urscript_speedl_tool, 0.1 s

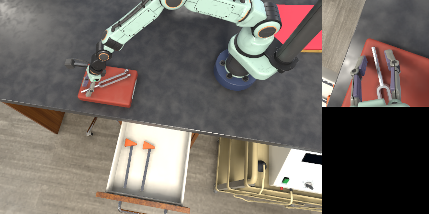R -271 769 373, -48 85 -21, -41 0 91, 34. Camera 962, 0 93 36, 100 0 0

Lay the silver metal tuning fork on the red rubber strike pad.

speedl(in_tool([0.005, 0.000, -0.051, 0.00, 0.00, 0.00]), a=5)
rq_move(161)
